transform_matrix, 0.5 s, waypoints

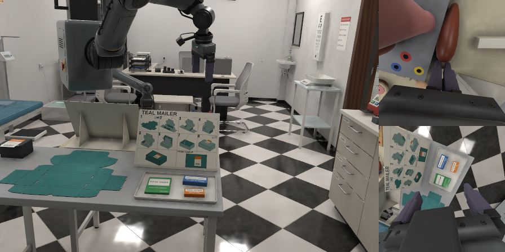R 374 -359 516, 12 19 -97, 2 -98 -19, 94. L 424 419 30, 0 0 -100, -37 -93 0, 9. Base. Camera -242 -1469 681, 44 85 -28, 89 -45 4
right matrix: 0.992 0.020 0.124 0.374 -0.004 -0.982 0.191 -0.359 0.125 -0.190 -0.974 0.516; gripper: 0.094
left matrix: 0.931 -0.366 -0.004 0.424 -0.366 -0.931 0.001 0.419 -0.004 0.000 -1.000 0.030; gripper: 0.009
base: 0.000 0.000 0.000

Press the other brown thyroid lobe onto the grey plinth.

right matrix: 0.992 0.020 0.124 0.374 -0.004 -0.982 0.191 -0.359 0.125 -0.190 -0.974 0.517
left matrix: 0.931 -0.366 -0.003 0.424 -0.366 -0.931 0.002 0.419 -0.003 0.000 -1.000 0.035; gripper: 0.000
